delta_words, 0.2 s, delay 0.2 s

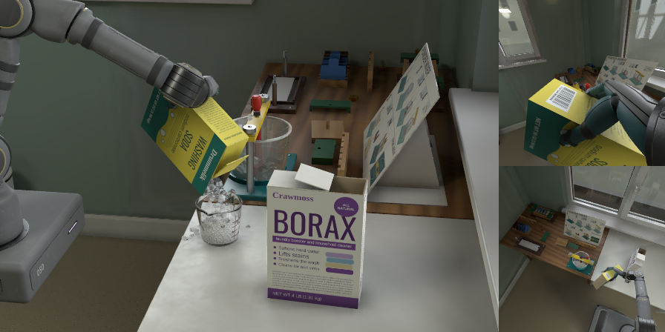R -128 526 1460, -45 60 66, 79 -8 61, 61, tips 12 -5 104, 21 73 108, 3 64 106. Base. Camera 821, -1 42 91, 100 1 0

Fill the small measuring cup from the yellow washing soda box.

R right 0 tipaway 0 close 15t502516501i500494500m501489497 B500500500
